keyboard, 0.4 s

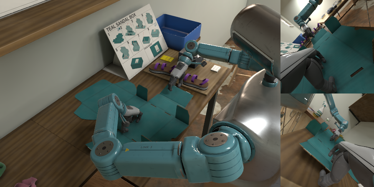R 168 825 1064, -16 97 -18, -65 -24 -72, 35, tips 15 12 111, 15 81 112, 6 44 75. L -40 849 827, 0 100 0, -64 0 -77, 35, tips 15 -12 111, 15 -81 112, 7 -44 74. Base. Camera 853, 0 62 78, 100 1 0

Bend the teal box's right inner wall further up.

R> a17 f3 s19 i1 x1 L> x1
